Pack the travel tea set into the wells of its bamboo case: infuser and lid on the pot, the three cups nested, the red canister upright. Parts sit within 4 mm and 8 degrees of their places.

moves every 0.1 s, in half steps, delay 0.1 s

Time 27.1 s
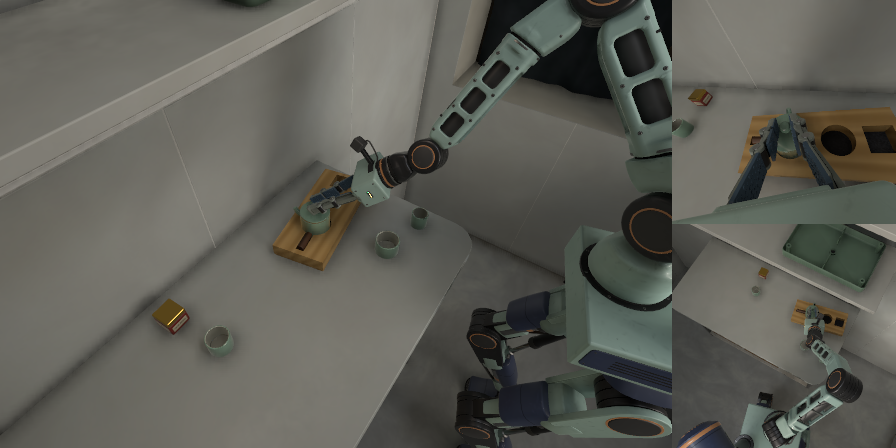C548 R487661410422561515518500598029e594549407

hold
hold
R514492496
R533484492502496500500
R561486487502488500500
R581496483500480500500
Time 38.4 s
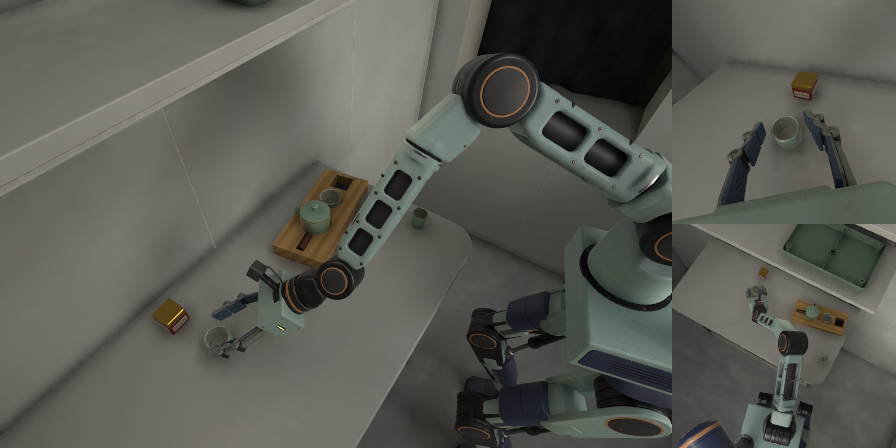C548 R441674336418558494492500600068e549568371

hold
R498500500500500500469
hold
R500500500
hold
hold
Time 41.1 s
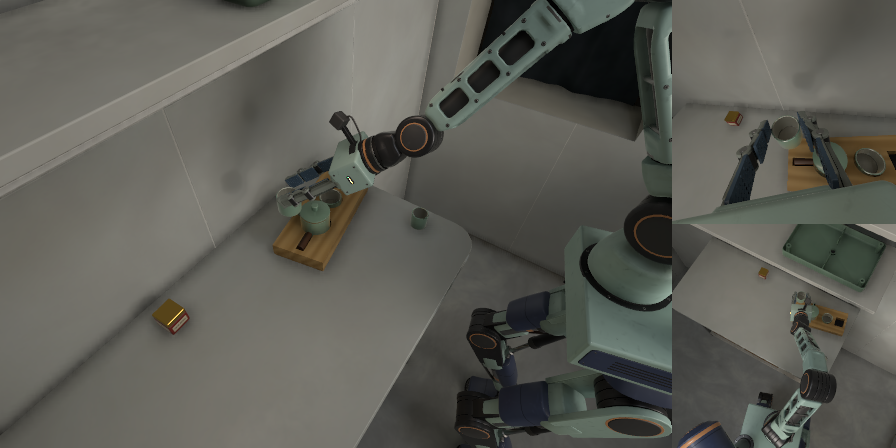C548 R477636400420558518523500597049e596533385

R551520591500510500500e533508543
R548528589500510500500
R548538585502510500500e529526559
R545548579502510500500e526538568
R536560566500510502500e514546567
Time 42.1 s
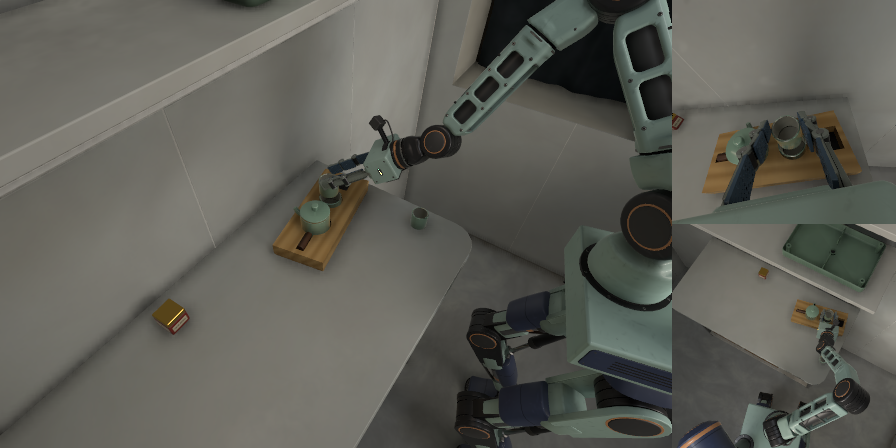C548 R495659431423557529535500594049e603549411

hold
hold
hold
R504504498
R507508495
R506512497
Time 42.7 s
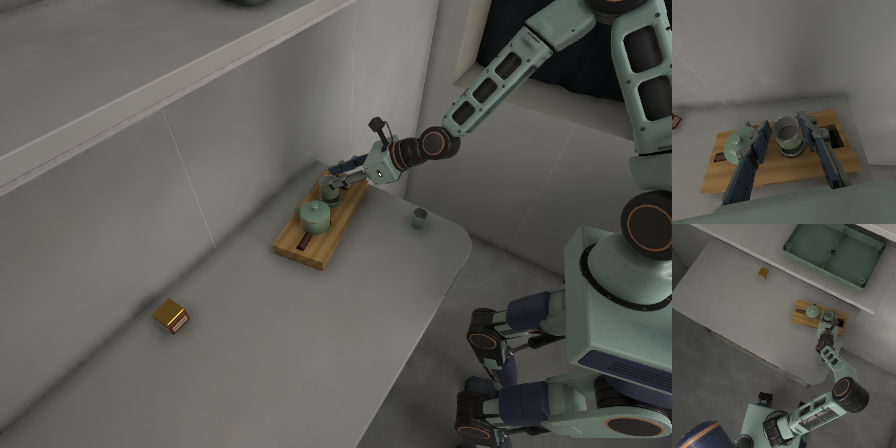C548 R496660430424558529536500593049e602549411

R502516500
R500522500
R500524500
R500524500
R500524500
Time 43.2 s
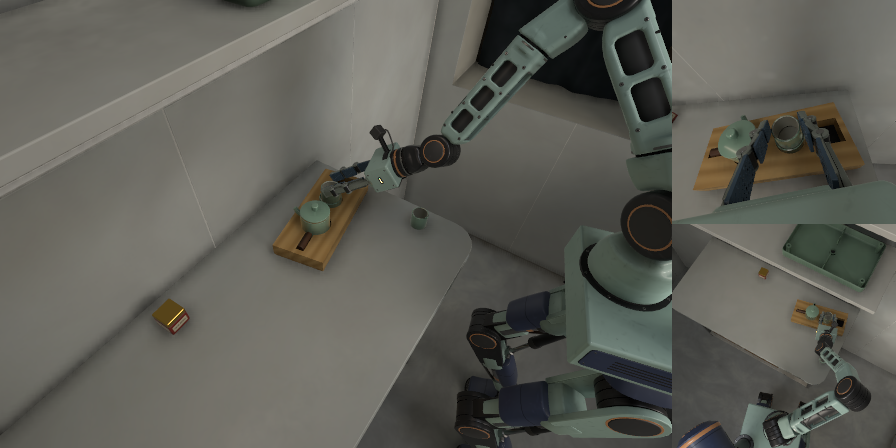C548 R496665430424558529535500594049e601554415

R500522500
R500518500
R500510500
R500506500
hold
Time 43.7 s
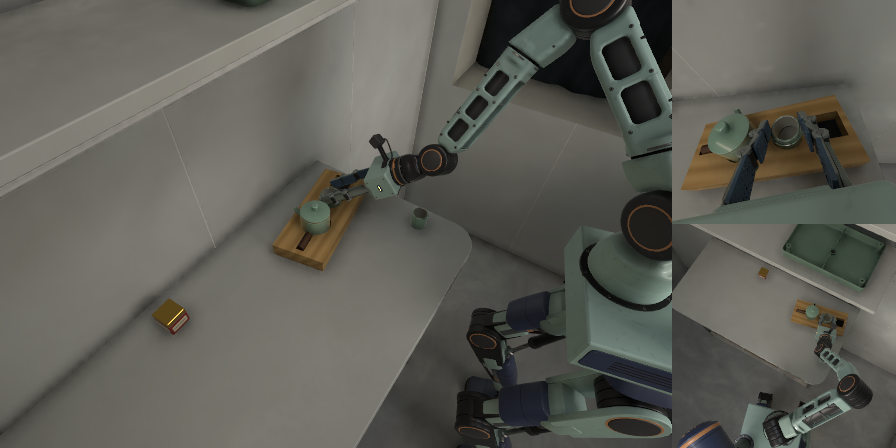C548 R496670430424558529536500593049e599557417

hold
hold
R500500500500500502510
R500500500500500502509
hold
hold
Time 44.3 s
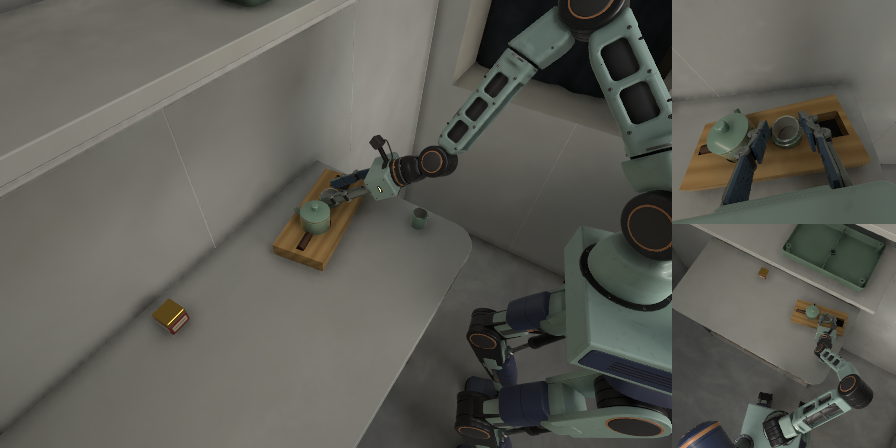C548 R496670430423557529535500594058e600558418

hold
hold
R514490496500498498500
R534478494500496498500
R559476491500490500500
R581482487500482500500
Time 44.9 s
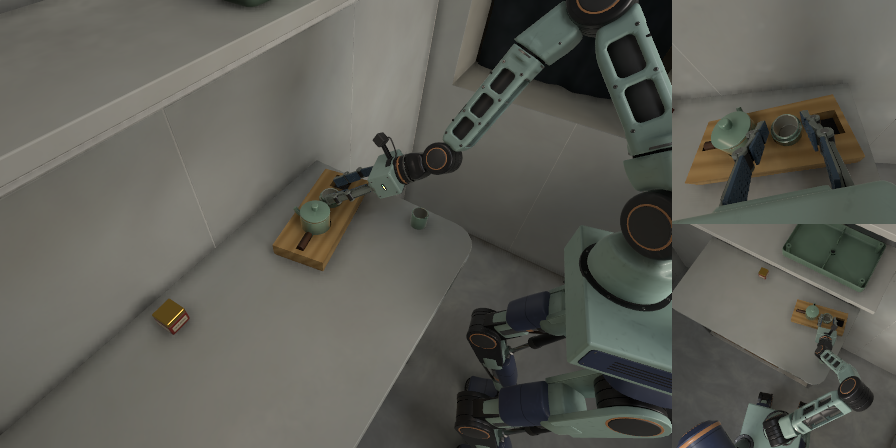C548 R501667429423558527533500594058e608554417

R593486485500476498500e616490513
R597488483500472498500e634504513
R599494483500468498500e655526515
R601496483500468498500
R603500484500470498500
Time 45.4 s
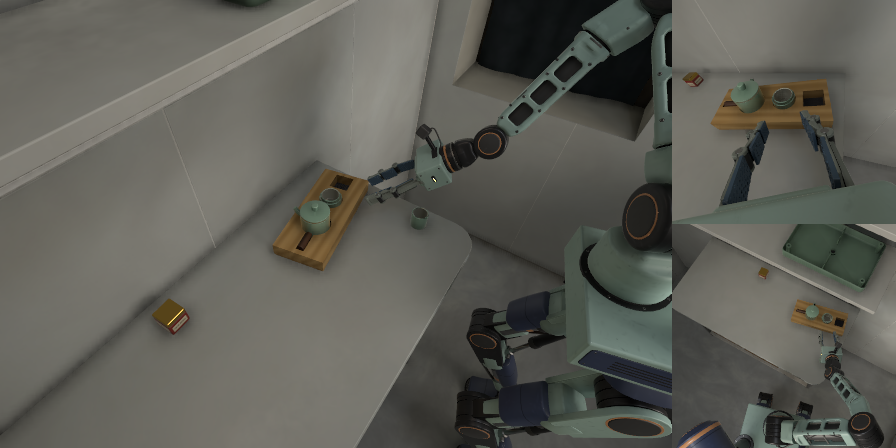C548 R527664424420559508510500600058e645557420

R601502487500470498503
R595502489502474498503
R587504490502480498500
R565512489500486500500
R541516491500492500500
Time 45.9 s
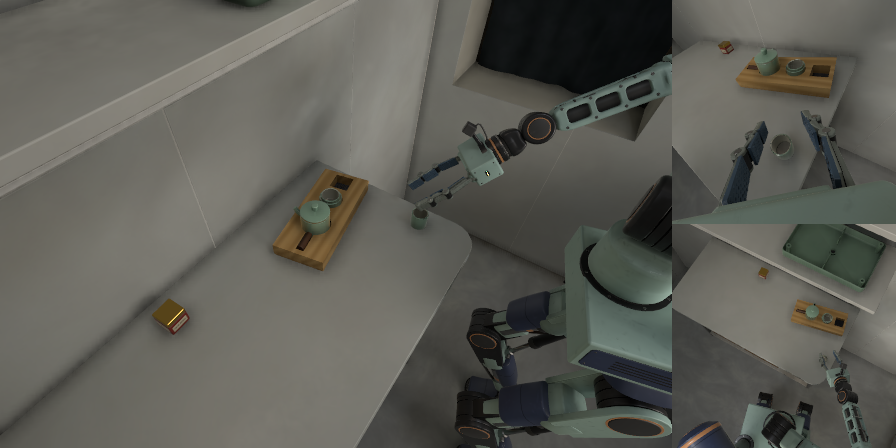C548 R552665419421561490487499599061e687585411

R519512494
hold
R500502500498498500500
hold
R500500502500500500500
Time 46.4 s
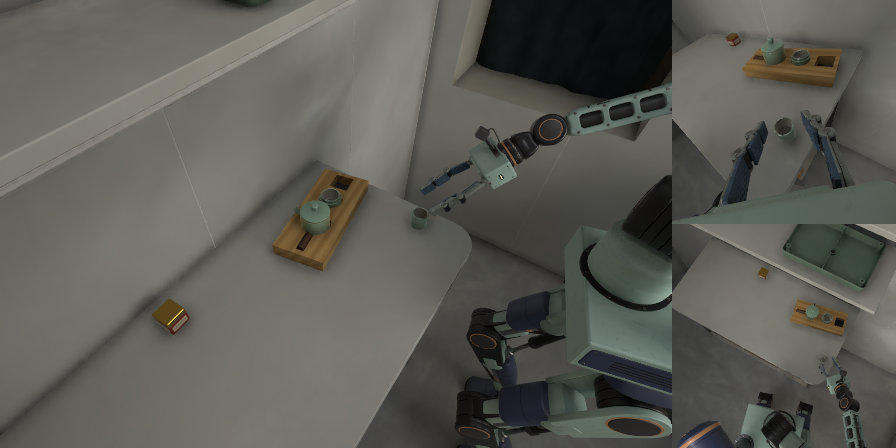C548 R556667418422561487484500599061e690589410

hold
hold
R491510493
R485520488e480498518
R483526490
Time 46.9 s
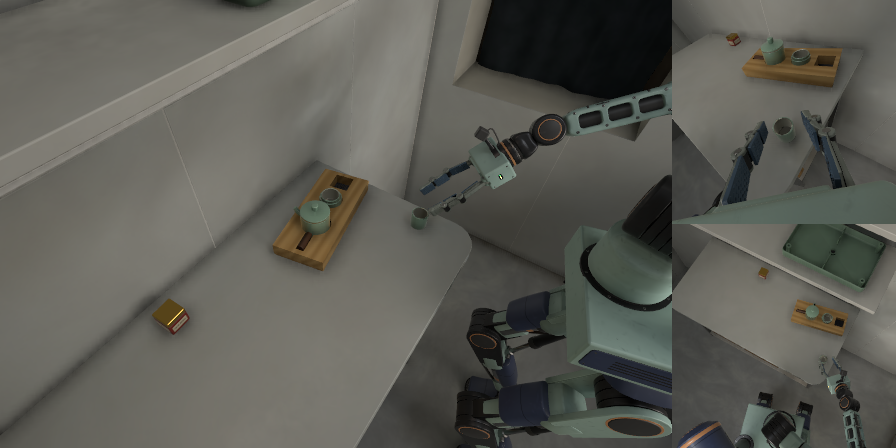C548 R555669417422561487484500599061e687589412

R485524494
R489518495
R496510498
hold
R500500500
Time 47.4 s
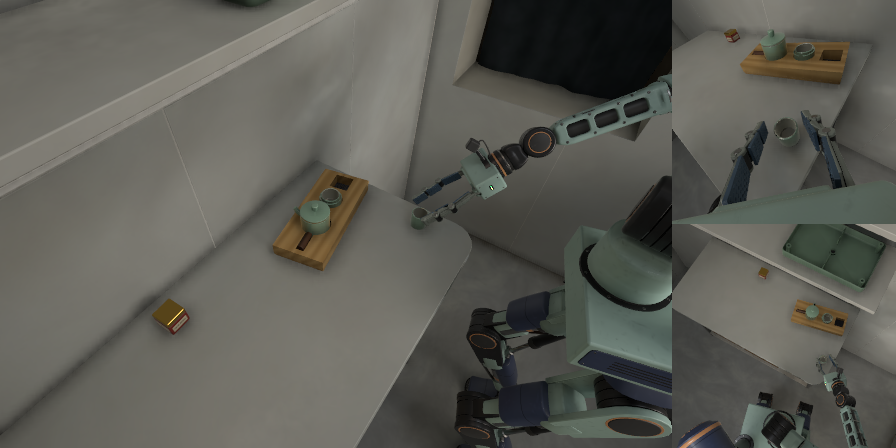C548 R552673416422561487484500599061e683588415

R500500500500500500468
hold
R500500500
hold
hold
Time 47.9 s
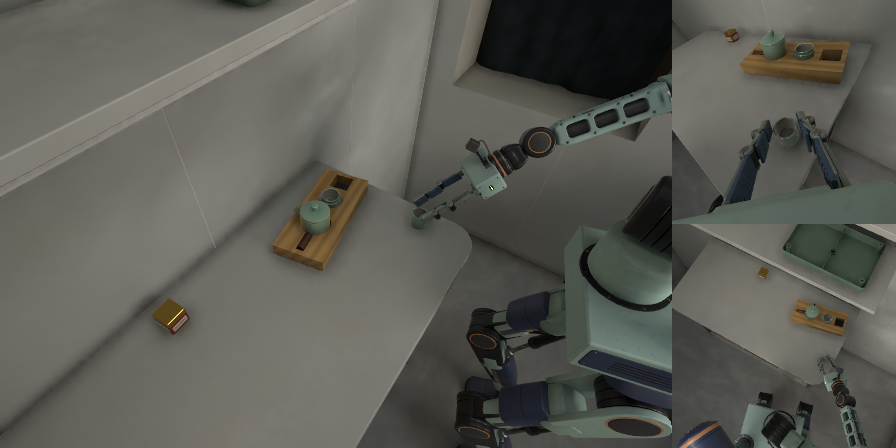C548 R552673416422561487484500599040e683588415

hold
hold
hold
R488486501
R470470505500502500500
R447460510500510500500
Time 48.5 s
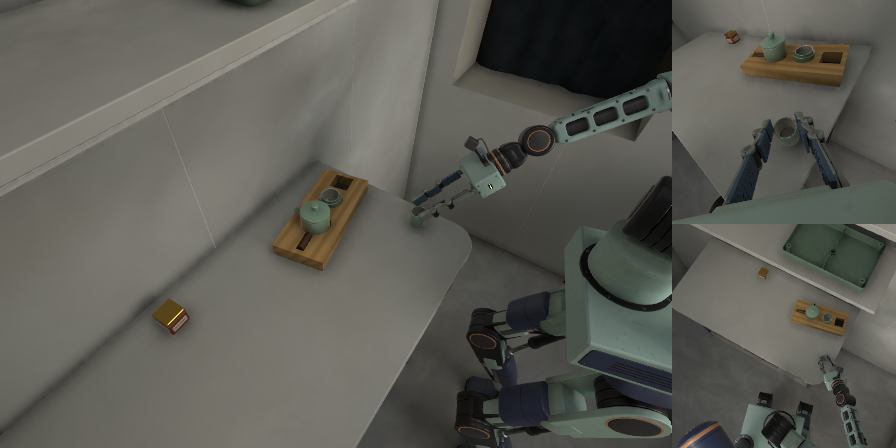C548 R549670416422561488484500599040e680584417

R425458513498520500500
R411458512498526500500
R407462515500528500500
R407464519500530500500e342400472
R406468521500532500500e351424463
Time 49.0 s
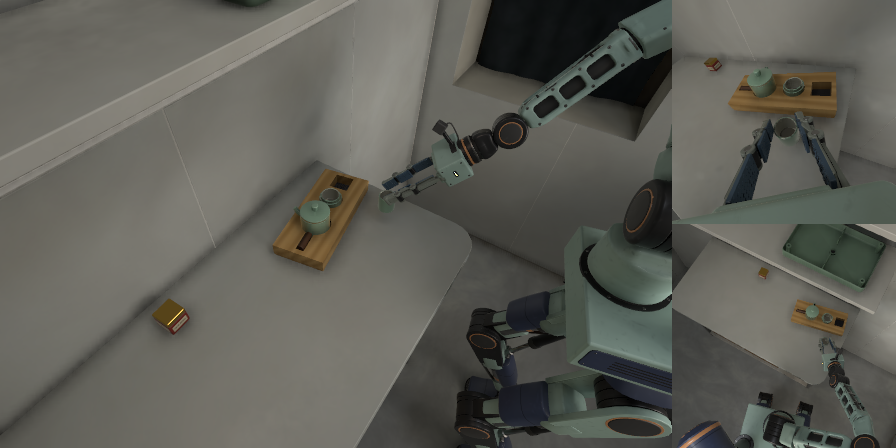C548 R526659421421561506508501600040e640552416

R406474521500532500500
R404478519500530500500
R407486519500526500500
R417496517500522500500
R441510513500514500500
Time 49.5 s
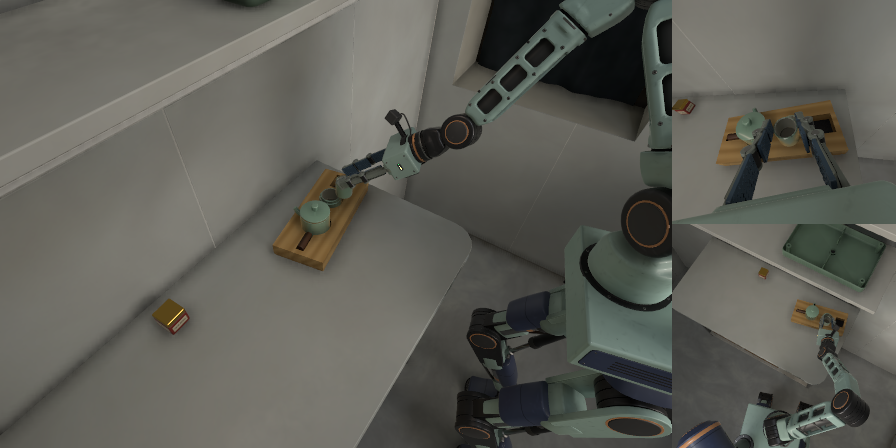C548 R500654427425561526533501594040e607542406

R467522508
R487518506
hold
hold
hold
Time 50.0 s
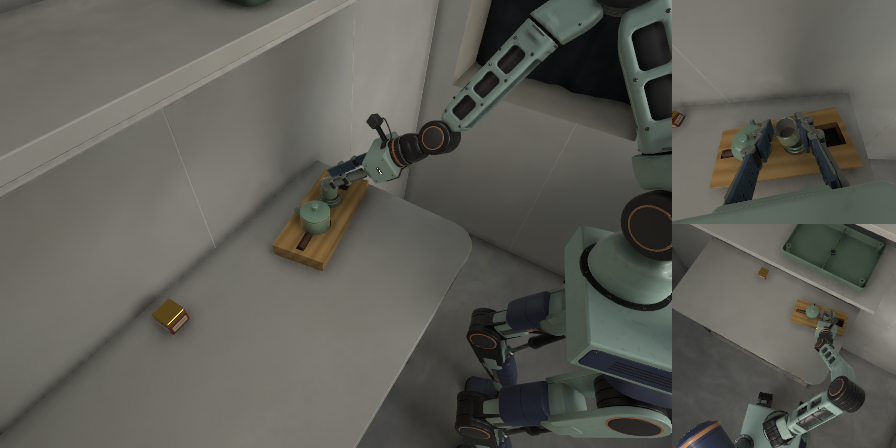C548 R496657428426561528535500594040e601545406

R500502502
hold
hold
hold
R503504506504500500500
R505508511506500499500
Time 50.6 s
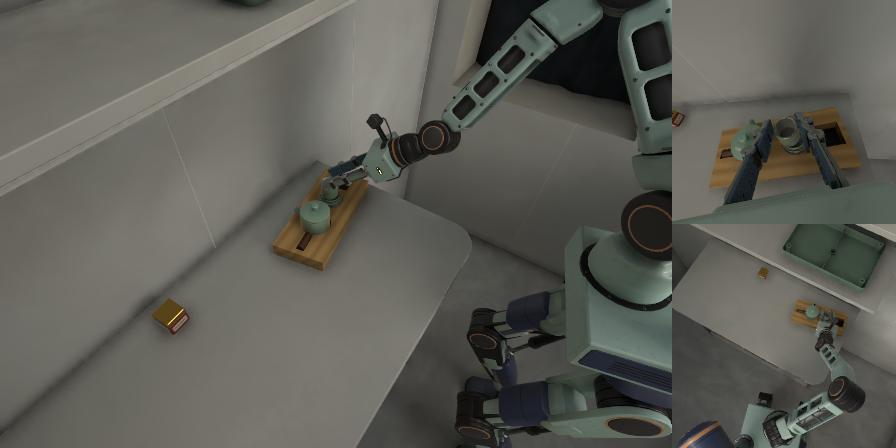C548 R496658429426561529535499594040e601545407

R503512508
R500514502
R500518500
R500524500
R500526500
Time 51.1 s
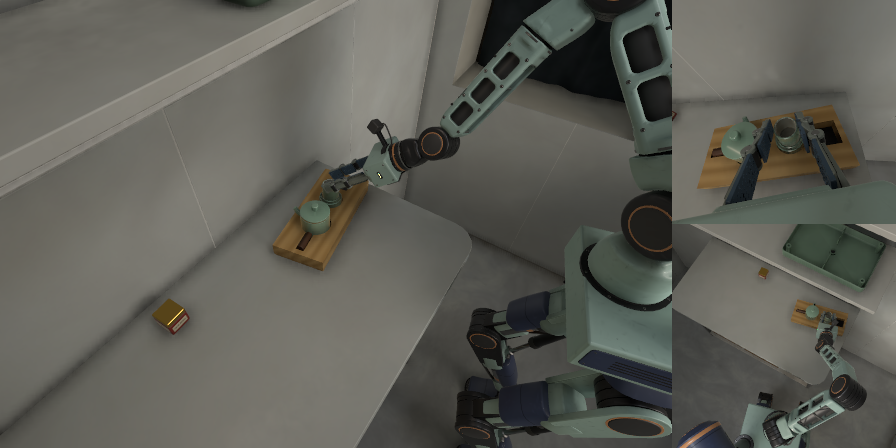C548 R496662430426560529535498594040e600549410

R500526500
R500524500
R500518500
R500512500
R500506500
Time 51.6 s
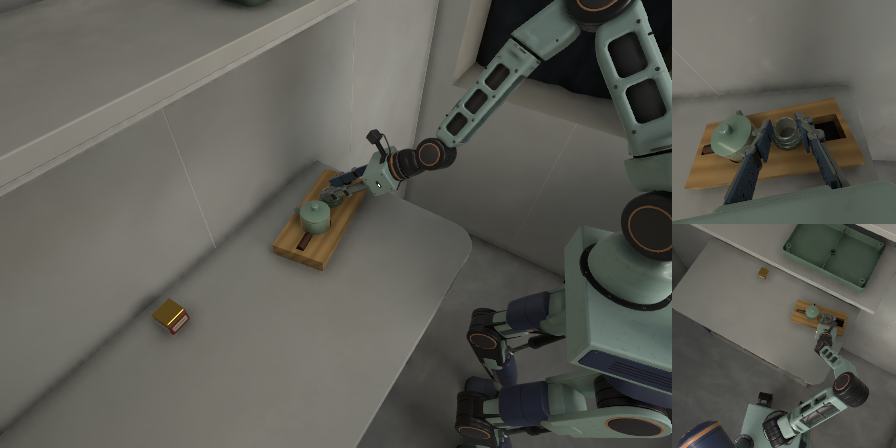C548 R496668430426560529535498594040e598553413

R500502500
hold
hold
R500500500500500500510
hold
hold
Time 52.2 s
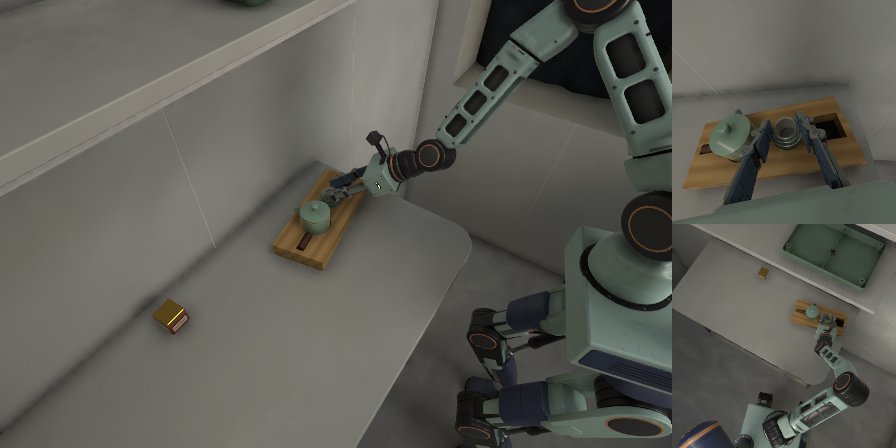C548 R496668430426560529535498594050e598553413

hold
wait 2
R500476498
R498450496
R493426489e512440442
R483414478500502500504e508434427
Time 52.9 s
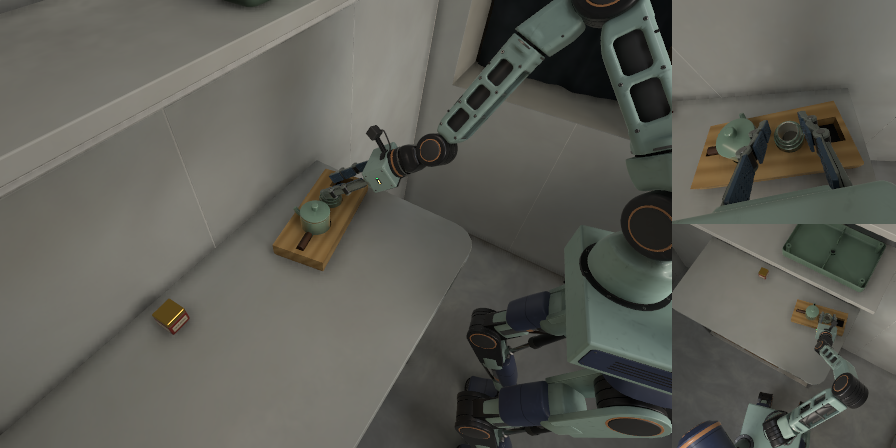C548 R496661429426560529535498594050e600546407

R465420458e491442421
R449438439500504500508
R436462429
R433480421500504502504
R433494421500506502500
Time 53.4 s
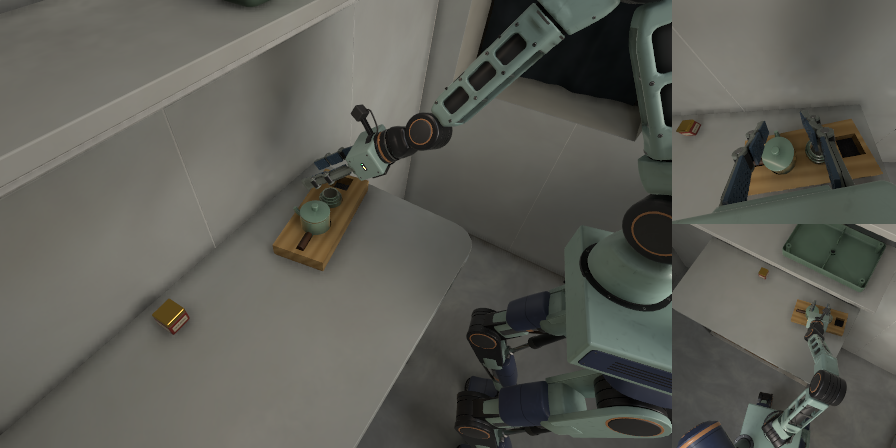C548 R483644415426560531538498593060e591536386

R430498419500506502504
R429500420500506502500
R430502419500506502500
R432502419500506504500
R432502419500506504500
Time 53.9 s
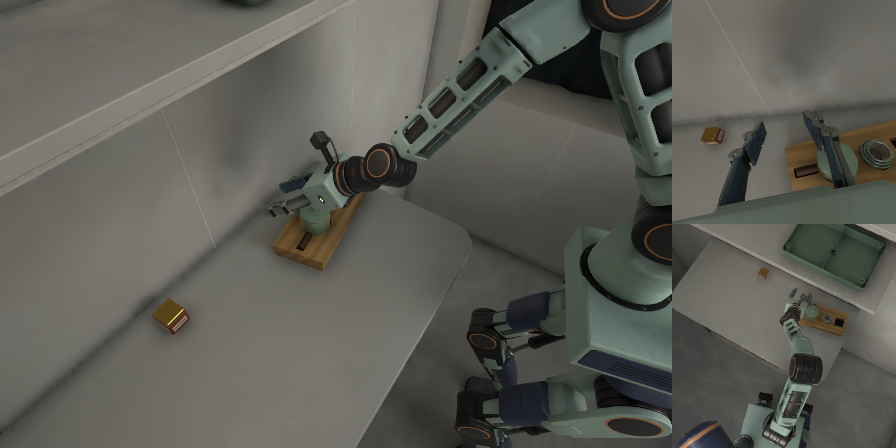C548 R463643393427558536543499590066e574540373

R430506419500506502500
R430508419500506502500
R433512421500506502500
R433514421500504504500
R431522423500504504500
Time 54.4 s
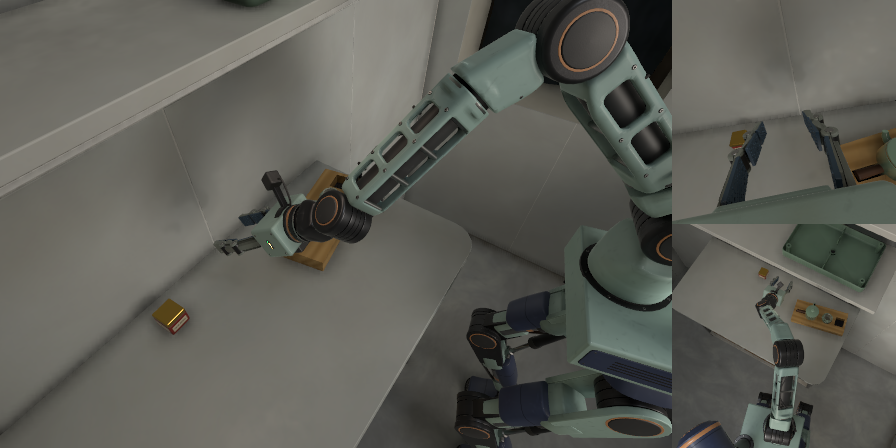C548 R444646371428557540548499588066e558552361

R433528425500504504500
R436538429500504502500
R438546433500504502500
R441556442500504504500
R446560454500504504500
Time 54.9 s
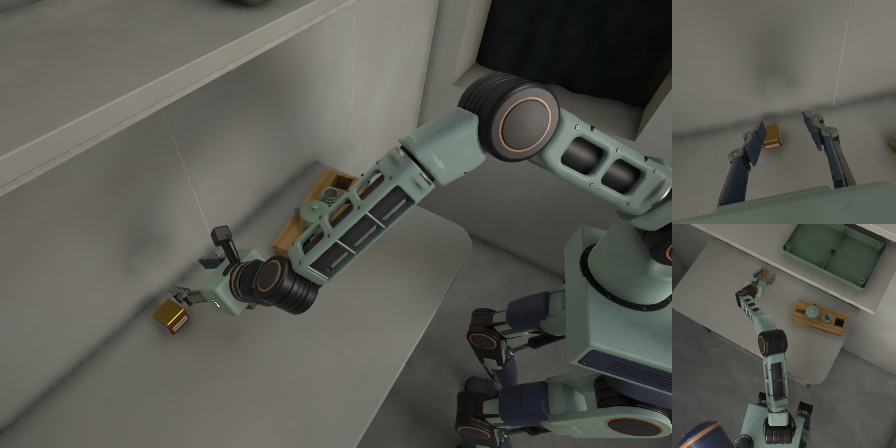C548 R426656351429555544552499585066e543574348

R461552474
R473540491
R486520502
hold
R498498502
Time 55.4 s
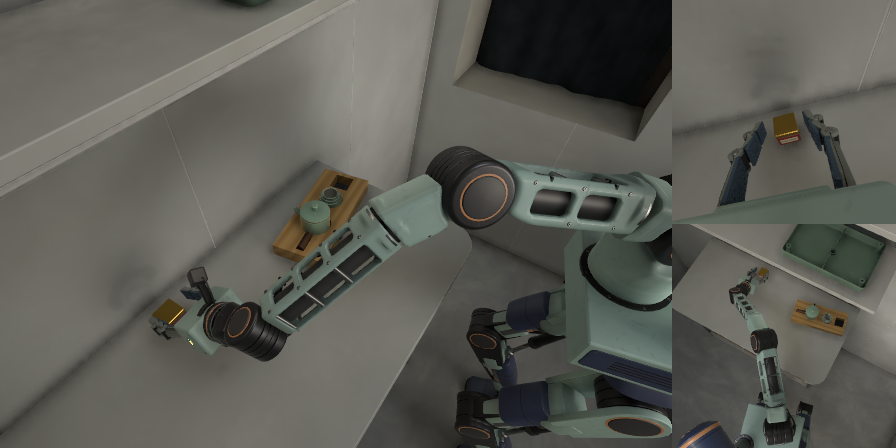C548 R418667345429554545553500585066e539587344

hold
hold
hold
hold
R491512505
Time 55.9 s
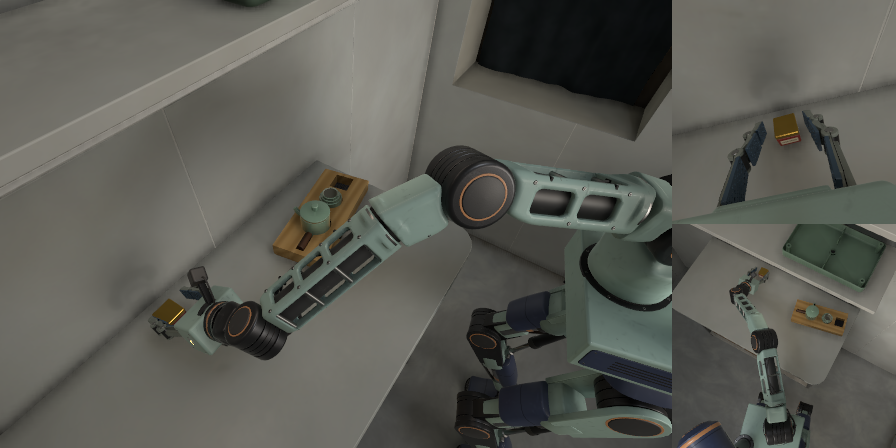C548 R418666345429554545553500585066e539587344

R481524508
R479530510
R481528510
R487518508
R494510503
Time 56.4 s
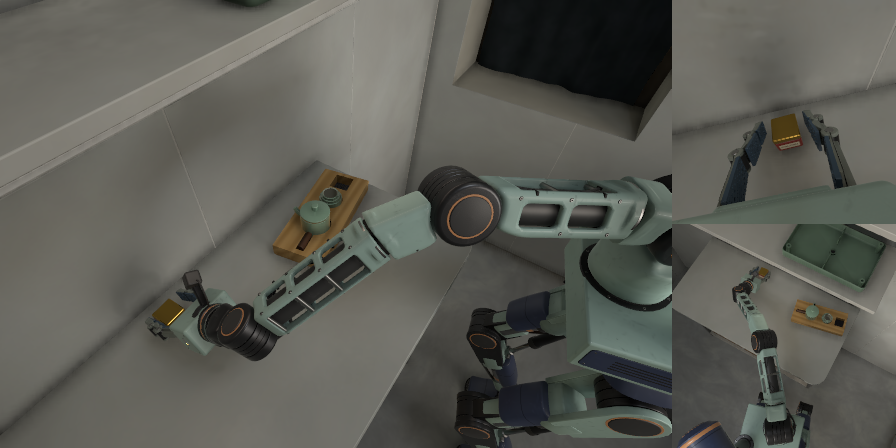C548 R413673348429554545553500585066e537596343

hold
hold
hold
R500500502500502500468
hold
hold
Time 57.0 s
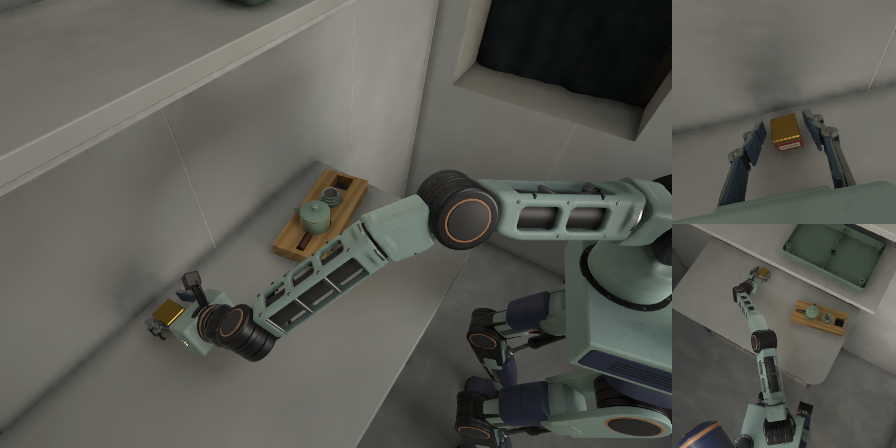C548 R413673348429554545553500584060e537597343

hold
hold
hold
hold
hold
R502480504
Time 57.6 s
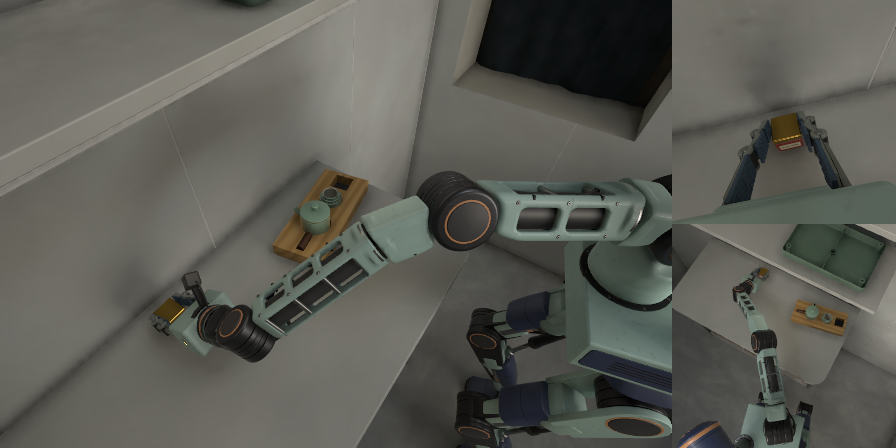C548 R413673348429554545554500584046e537597343

R509456509
R523436522500498500500
R534426534500496500500
R544424547
R548430553500498498500
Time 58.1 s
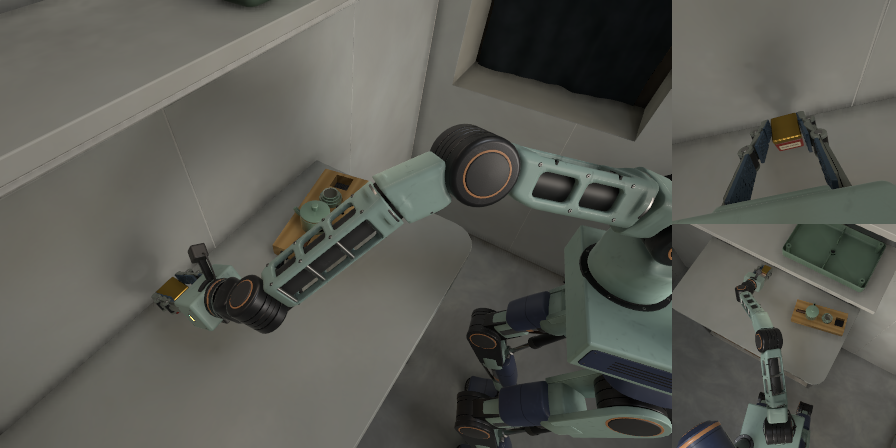C548 R420657356428553544552500585046e543576351

R553440558500498498500
R558446566500496500500
R562456569
R564462571500498498500
R566470571500498498500
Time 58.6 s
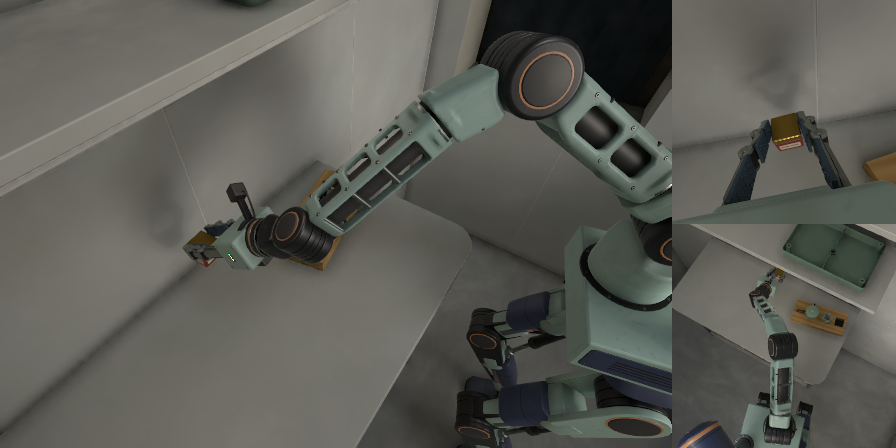C548 R436643374426554542549500587046e557554363

R567478575500496500500
R567484577
R567488577500498498500
R567492575502496498500
R567494577502496500500
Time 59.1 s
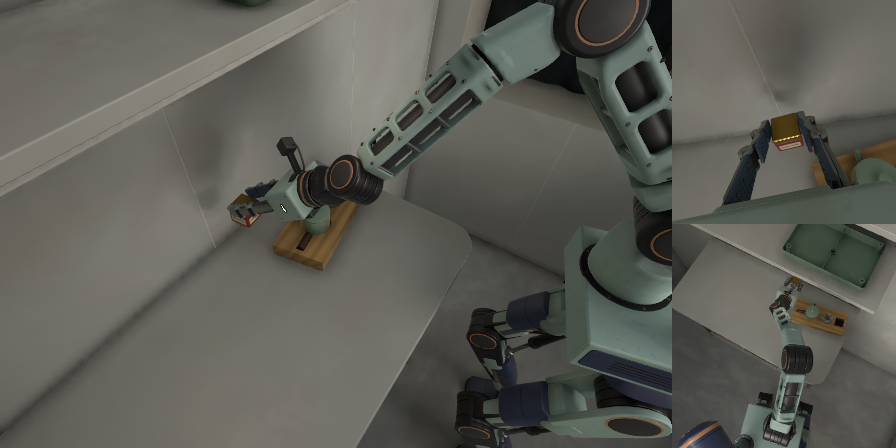C548 R455638395425554539546500589046e573541373

R567498577
R569502579500498500500
R569506577500496500500
R567506577500496500500
R567510577500496500500
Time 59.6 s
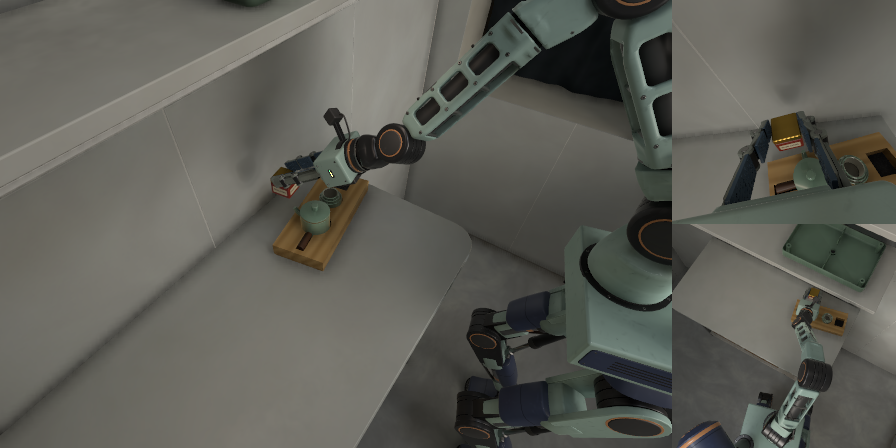C548 R475639416424554537544500590046e588537386

R567516577
R565520577500498500500
R565526573500496500500e565524575
R563534573e568536581
R558544570500498502500e559542574
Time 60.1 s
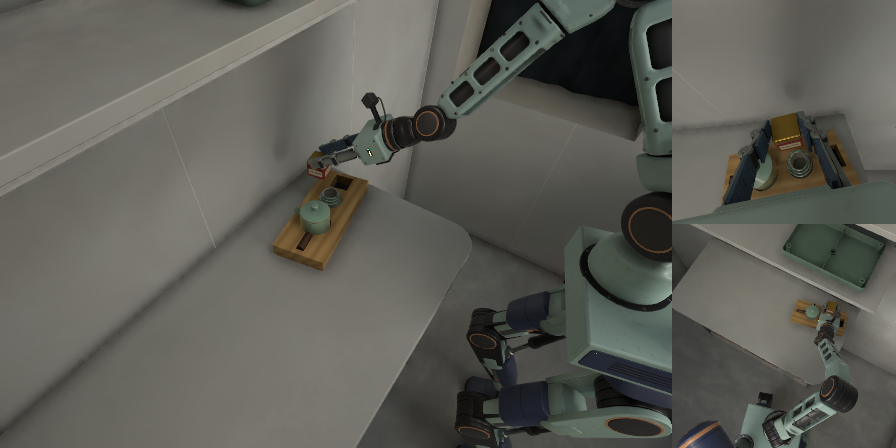C548 R493646436423554534541500591046e604542404

R549556557
R539564544500498500500
R523556528
R510544513
R502526502
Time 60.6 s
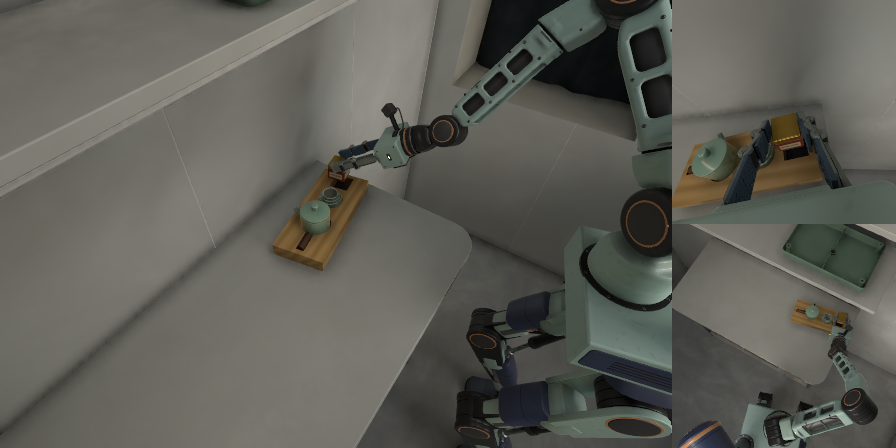C548 R502661446422554533539500592046e612555419

hold
hold
hold
hold
R502502500
R506504499
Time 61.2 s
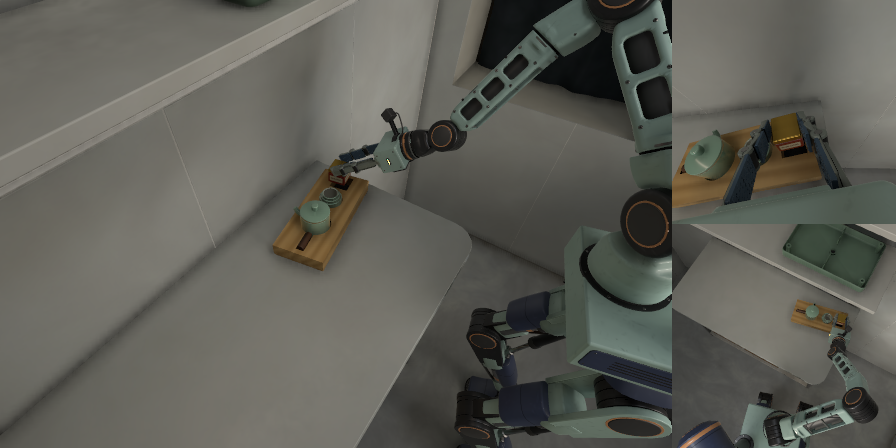C548 R502662446423554533540500592046e611555419

R510506499
R508508499
R502510500
R500512502
R500510500
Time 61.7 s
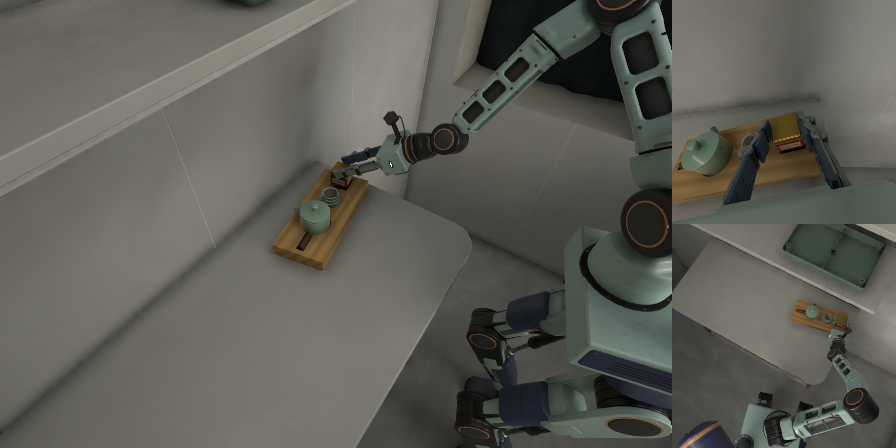C548 R504665446423554533540500592046e612557420

R500510500
R500510500
R500512500
R500512500
R500510500
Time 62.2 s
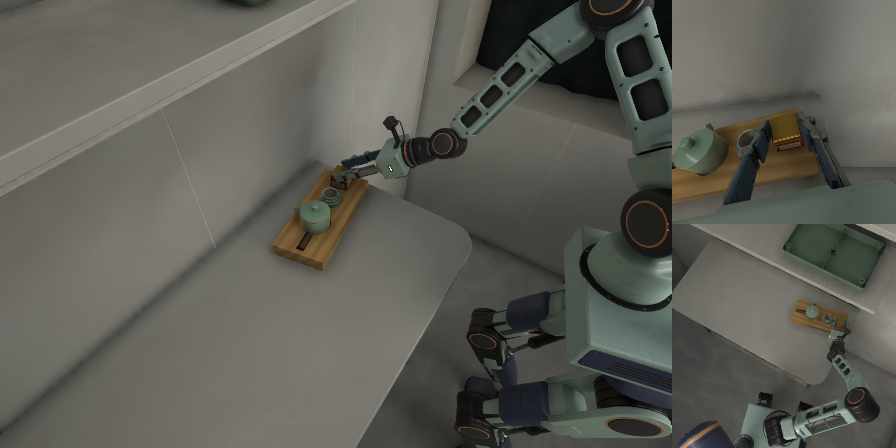C548 R504668446423554533540500592046e611560422

R500510500
R500510500
R500510500
R500512500
R500512500
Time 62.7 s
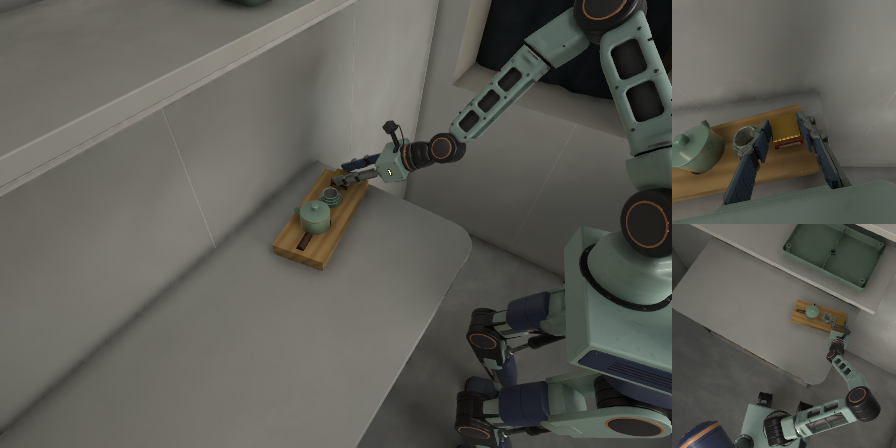C548 R504671446423554533540500592046e610562424

R500510500
R500508500
R500506500
hold
hold
R500502500500500500510
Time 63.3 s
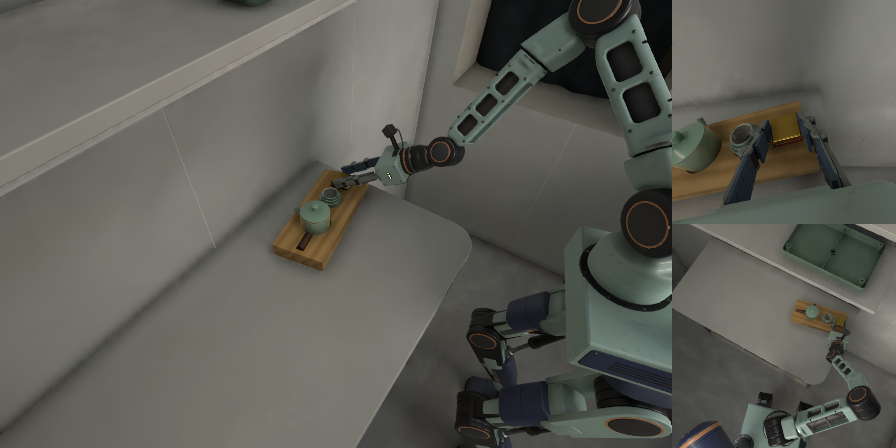C548 R504673446423554533539500592046e610564425

R500502500500500500507
hold
hold
R502490500
R504472498e502472484
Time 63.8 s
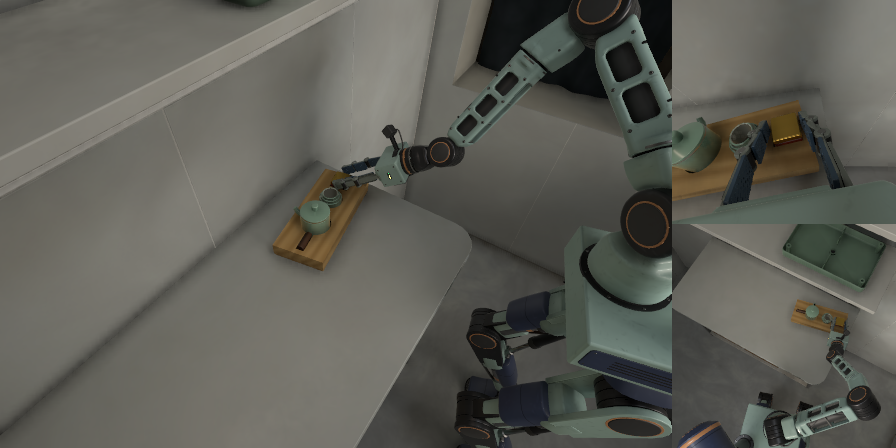C548 R504672446423554533539500592053e610563424

R509448495
R519426490
R531412486502500500540
R538408484502500500540e562430445
R542414481500500500540e570440446
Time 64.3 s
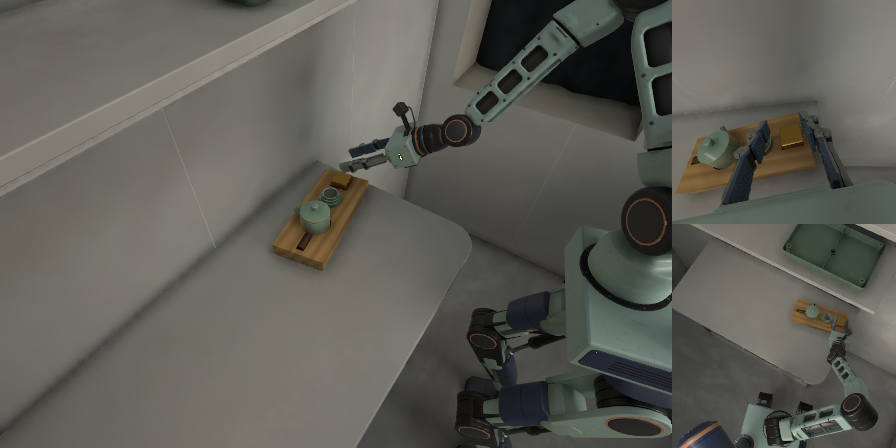C548 R510652443423554534540499592062e620546412

R544420483500500500540e573450448
R540432483500500500540
R531452486500498500540
R519472492500498500536
R508488497
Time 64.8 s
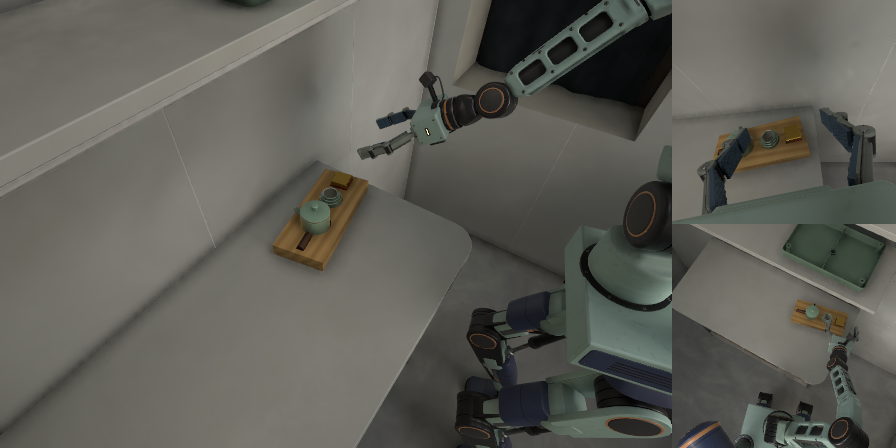C548 R520636439423554534540499592130e634536400

hold
hold
hold
hold
hold
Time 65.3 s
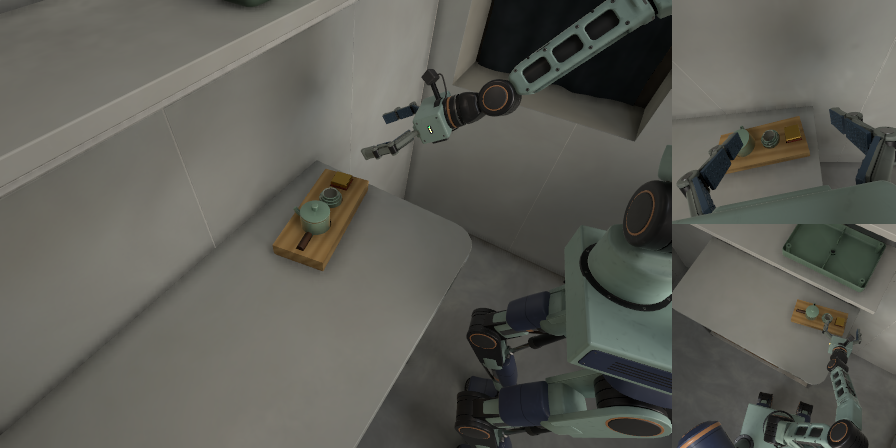C548 R520635439423554534540499592138e634536400

hold
hold
hold
hold
hold
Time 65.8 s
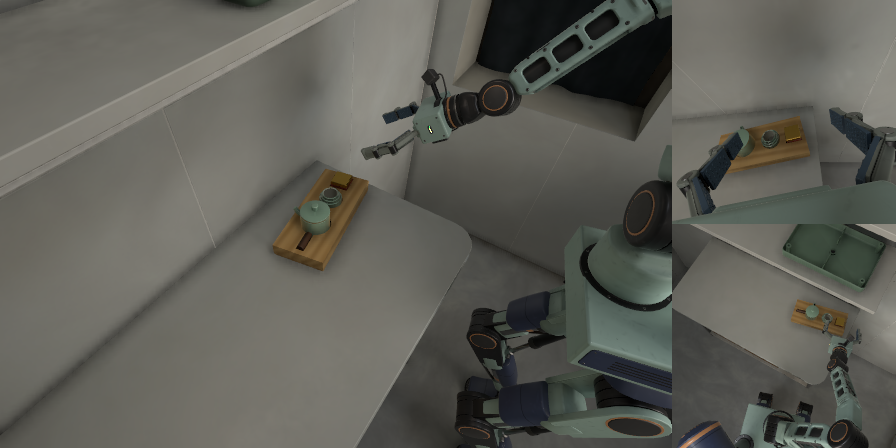C548 R520635439423554534540500592138e634536400

done
